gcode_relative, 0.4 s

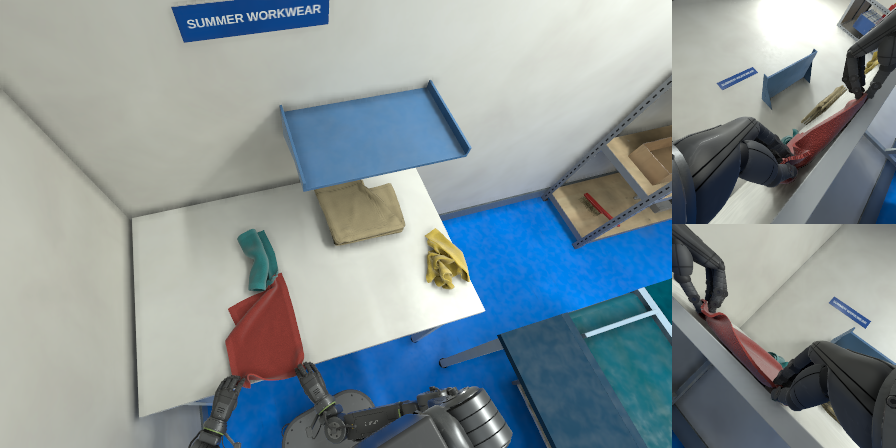R 330 22 16, 70 9 -71, 70 9 71, 2, tips 13 33 105, 18 47 107, 4 48 105, -12 47 104, -26 48 94. L 383 198 25, 51 -49 -71, -51 49 -71, 2, tips 13 -32 105, 18 -47 106, 2 -46 106, -11 -48 104, -26 -48 94. Base. Camera 219 26 1214, 39 -26 -88, -46 -89 6

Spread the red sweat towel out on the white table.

T1 G91 G1 X2.7 Y1.6 Z-3.5 A0.0 B0.0 C0.0 S55.8
T1 M100 (thumb) -0.2 -22.0 -0.4
T1 M100 (index) -0.4 15.8 -3.5
T1 M100 (middle) -1.5 14.4 -0.8
T1 M100 (ring) 1.3 14.3 -2.6
T1 M100 (little) 2.2 16.8 -3.3
T2 G91 G1 X-2.1 Y-0.2 Z2.8 A0.0 B0.0 C0.0 S55.7
T2 M100 (thumb) 0.0 23.7 0.7
T2 M100 (index) -0.6 -14.5 -2.5
T2 M100 (middle) 1.0 -15.8 -0.8
T2 M100 (ring) 1.5 -10.6 -1.8
T2 M100 (little) 2.9 -12.2 -2.9
